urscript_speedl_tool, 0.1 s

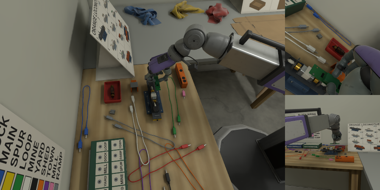R 61 531 424, 0 100 0, -100 0 -10, 0, tips 18 34 104, 19 61 105, 7 32 71, -8 28 65, -17 31 56. Base. Camera 625, 0 83 56, 100 0 0

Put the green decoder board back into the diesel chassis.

speedl(in_tool([0.103, 0.043, 0.076, 0.01, 0.03, 0.04]), a=5)
rq_move(255)
set_thumb([0.000, 0.000, 0.000])
set_index([0.000, 0.000, 0.000])
set_middle([0.000, 0.000, 0.000])
set_ring([0.000, 0.000, 0.000])
set_little([0.000, 0.000, 0.000])
set_base([0.000, 0.000, 0.00])
